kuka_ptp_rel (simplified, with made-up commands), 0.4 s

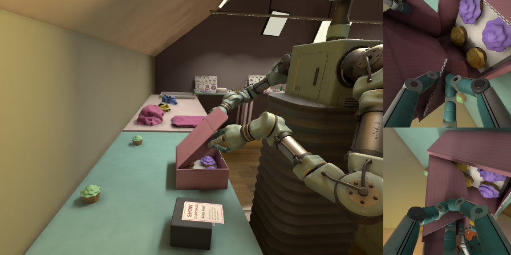R joints 14 61 -41 132 -160 42 92, 445 -179 181, 65 56 -51, -72 66 -20, 2, tips 0 -3 146, 8 2 146, -9 13 148. L joints 28 35 -55 132 37 -68 66, 450 15 184, 61 -61 -50, -54 13 -83, 1, tips 0 5 145, 9 -7 148, -9 2 144. Torso joints 464. Base. Camera 609 735 480, -10 -95 -30, -99 9 4

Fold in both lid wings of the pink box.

R: PTP_REL {A1 -9.76, A2 -1.62, A3 4.88, A4 -2.99, A5 0.45, A6 -6.25, A7 -18.80}
R: GRIP(11.5)
L: PTP_REL {A1 -2.45, A2 3.55, A3 -5.11, A4 -1.87, A5 -10.15, A6 8.92, A7 -13.32}
L: GRIP(13.1)
